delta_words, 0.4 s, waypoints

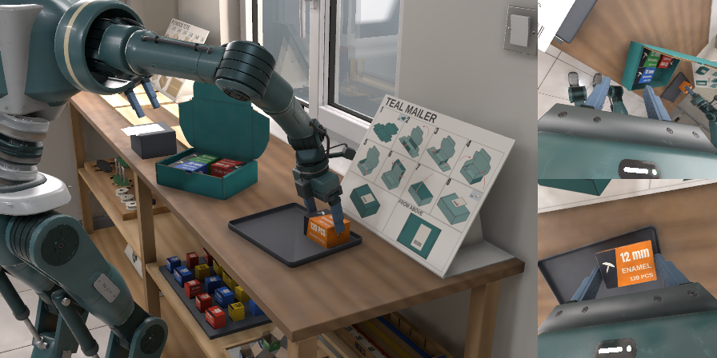R 119 617 1359, 23 97 12, 53 -2 -85, 89. L -342 494 1837, 43 86 -28, 73 -51 -46, 58. Base. Camera 669, 0 36 93, 100 1 0

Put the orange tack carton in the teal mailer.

R up 7 tipaway 0 close 6 L right 1 tipaway 1 B500500500
